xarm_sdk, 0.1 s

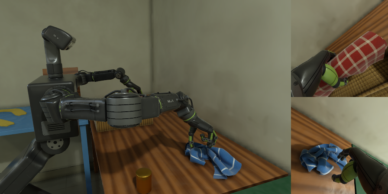R 582 -314 93, 0 0 -100, 98 -21 0, 58, tips 15 10 125, 24 83 125, 7 83 125, -10 40 66, -21 39 60. L 490 380 129, 0 0 -100, -100 -2 0, 56, tips 19 -8 124, 20 -81 125, 3 -77 127, -13 -79 122, -28 -82 109. Base. Camera 135 -969 488, 29 93 -24, 95 -31 -2
right.set_servo_cartesian([581.8, -314.2, 92.8, 179.8, -0.2, 77.6])
right.set_gripper_position(514)
right.move_thumb(15.4, 10.2, 124.7)
right.move_index(23.8, 83.0, 125.4)
right.move_middle(6.6, 83.4, 125.4)
right.move_ring(-9.7, 40.1, 66.3)
right.move_little(-20.7, 39.1, 59.5)
left.set_servo_cartesian([489.7, 380.2, 129.2, -179.9, -0.3, -89.0])
left.set_gripper_position(499)
left.move_thumb(18.9, -8.0, 123.8)
left.move_index(20.3, -81.2, 125.0)
left.move_middle(3.2, -77.5, 126.5)
left.move_ring(-12.7, -79.3, 121.8)
left.move_little(-27.7, -82.5, 109.0)
base.move(0.0, 0.0, 0.0)

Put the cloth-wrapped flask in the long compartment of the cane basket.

right.set_servo_cartesian([581.6, -314.2, 93.0, 179.7, -0.3, 77.6])
right.set_gripper_position(515)
right.move_thumb(15.4, 9.9, 124.8)
right.move_index(23.9, 83.2, 125.4)
right.move_middle(6.6, 83.6, 125.5)
right.move_ring(-9.8, 40.5, 66.2)
right.move_little(-20.7, 38.8, 59.9)
left.set_servo_cartesian([489.5, 378.0, 131.8, -179.9, -0.4, -89.1])
left.set_gripper_position(367)
left.move_thumb(18.3, -50.9, 114.1)
left.move_index(20.6, -56.3, 120.1)
left.move_middle(4.2, -58.3, 121.2)
left.move_ring(-12.1, -73.2, 121.0)
left.move_little(-27.6, -78.5, 109.9)
